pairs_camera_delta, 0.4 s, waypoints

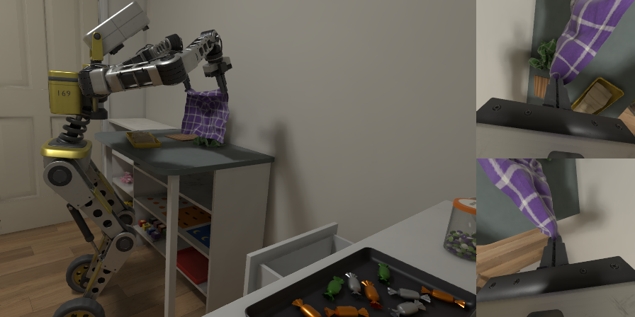R -60 -291 1362, 24 85 47, 73 -48 49, 3. L -245 -354 1573, 24 85 47, -73 48 -49, 2. Base. Camera 1142, 7 -97 -23

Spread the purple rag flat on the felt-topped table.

R: position x=+41 y=+10 z=+38 rotation rx=+2.0 ry=+0.7 rz=-2.5 grip=+1 | L: position x=+37 y=+8 z=+42 rotation rx=+2.0 ry=+0.7 rz=-2.6 grip=-2 | base forward=+0 left=+0 turn_left=+0.0
